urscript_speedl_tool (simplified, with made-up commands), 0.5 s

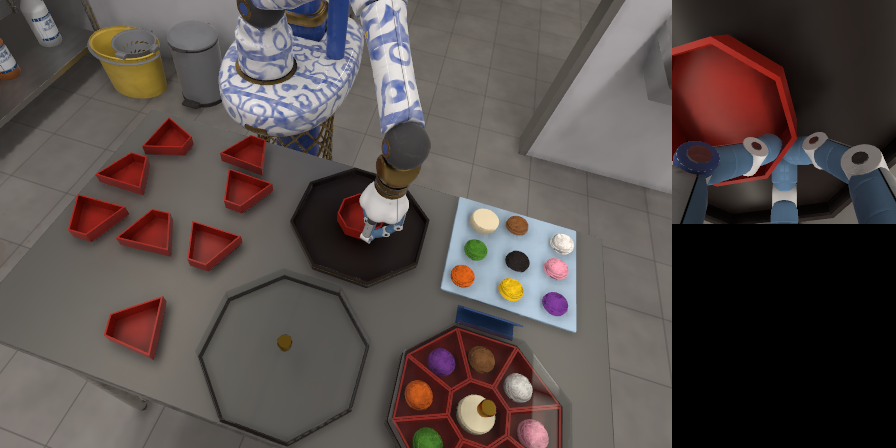R 127 714 467, -6 100 0, 44 3 -90, 0, tips 0 -10 144, 5 4 142, -5 4 142. Base. Camera 757, 6 83 56, 100 -7 0

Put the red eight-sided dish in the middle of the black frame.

speedl(in_tool([0.001, 0.000, 0.022, 0.00, 0.00, 0.00]), a=5)
rq_move(250)
set_thumb([0.000, -0.035, 0.019])
set_index([0.037, 0.025, 0.027])
set_middle([-0.037, 0.024, 0.027])
set_base([0.000, 0.000, 0.000])
